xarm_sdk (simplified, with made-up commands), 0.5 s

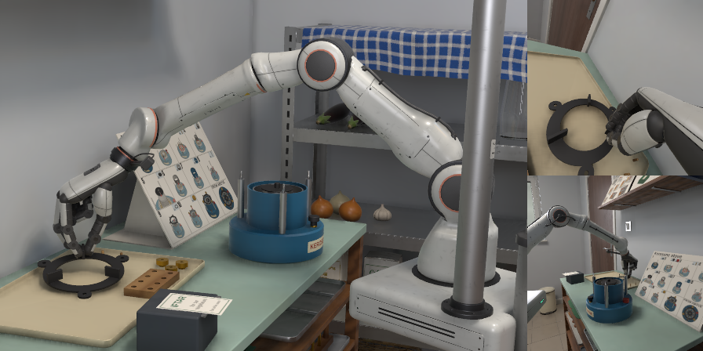R 709 431 60, 2 4 -100, 53 84 4, 0, tips 22 57 176, 34 79 178, 9 78 177, -15 61 79, -31 60 72. Base. Camera -789 1433 607, 68 -70 -21, -72 -70 2
arm.set_servo_cartesian([709.0, 431.0, 60.4, 177.4, -0.2, 147.8])
arm.set_gripper_position(0)
arm.move_thumb(21.5, 57.0, 176.1)
arm.move_index(34.0, 78.6, 178.1)
arm.move_middle(8.7, 77.9, 177.3)
arm.move_ring(-14.6, 61.0, 79.3)
arm.move_little(-31.2, 59.7, 71.8)
base.move(0.0, 0.0, 0.0)

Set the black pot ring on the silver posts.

arm.set_servo_cartesian([692.9, 356.1, 119.2, 176.9, -2.9, 146.8])
arm.set_gripper_position(4)
arm.move_thumb(24.5, 84.7, 164.3)
arm.move_index(31.1, 65.3, 172.7)
arm.move_middle(7.8, 65.4, 171.9)
arm.move_ring(-14.9, 61.5, 79.0)
arm.move_little(-30.5, 59.6, 71.8)
base.move(0.1, -0.1, 0.0)
